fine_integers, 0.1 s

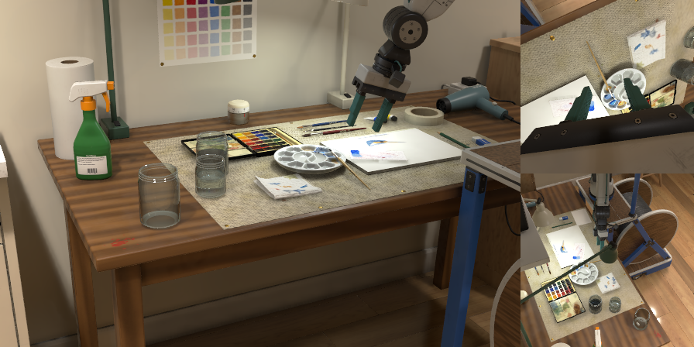R 460 438 879, 16 26 -95, 13 95 28, 56. Camera -720 1260 1332, 83 -40 -38, -43 -90 1
46006,43771,87871,2212,29635,4169,5636

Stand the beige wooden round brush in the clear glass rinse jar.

46548,43896,86254,827,28808,2955,5636
